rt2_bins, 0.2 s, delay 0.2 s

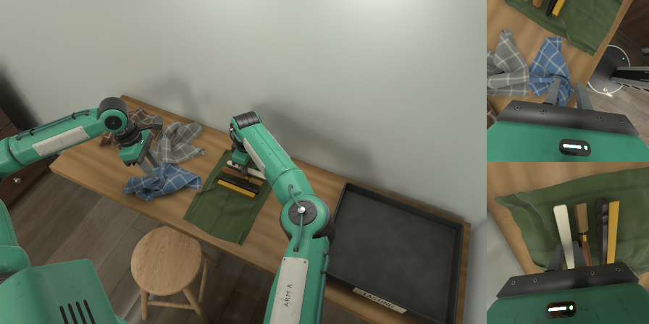R 719 86 18, 0 -1 -100, -100 -2 0, 19. L 528 299 121, 1 -35 -94, -94 -33 11, 31. Base. Camera 133 -191 927, 53 26 -80, 44 -90 0

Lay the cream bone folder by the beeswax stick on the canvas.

0 123 128 128 128 128 128 222 128 128 128 128 128 128 183 128 128 128
